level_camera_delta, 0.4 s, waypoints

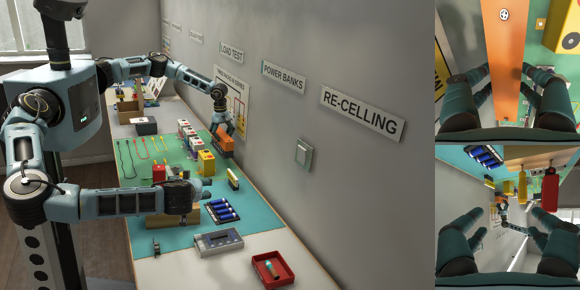R -62 523 837, 7 41 91, -100 0 8, 72, tips 19 -44 131, 19 44 131, -19 44 131, -19 -44 131. L 40 632 1452, 10 99 4, -94 10 -33, 35, tips 19 25 130, 19 -27 131, -19 -27 131, -19 25 131. Base. Camera 762, 1 42 91, 100 -3 0

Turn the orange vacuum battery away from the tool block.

R500500500500500500499t500501500i500500500m500501500r500500500 L500548500500500500485t500471487i500545474m500545474r500457476 B500500500
